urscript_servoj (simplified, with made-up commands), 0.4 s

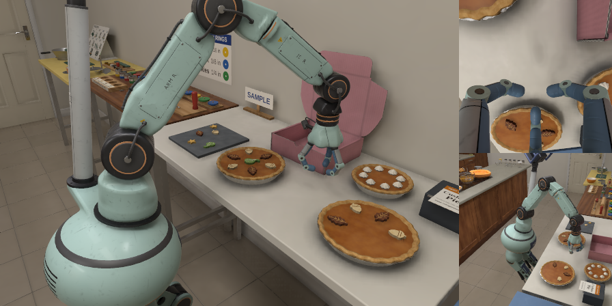R joints 25 22 98 5 50 13, 444 -217 85, 2 -2 -100, 76 -65 2, 39, tips 0 -27 132, 24 14 132, -24 14 132. Torso joints 238. Base. Camera -281 -710 564, 55 71 -45, 79 -62 -1
servoj([0.4444, 0.3905, 1.7042, 0.0827, 0.8771, 0.2221])
rq_move(185)
set_thumb([0.000, -0.027, 0.132])
set_index([0.024, 0.014, 0.132])
set_middle([-0.024, 0.014, 0.132])
set_torso([0.238])
set_base([0.000, 0.000, 0.0000])

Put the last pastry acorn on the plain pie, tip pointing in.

servoj([0.2105, 0.3065, 1.8423, 0.0433, 0.8133, 0.6207])
set_thumb([0.000, -0.028, 0.132])
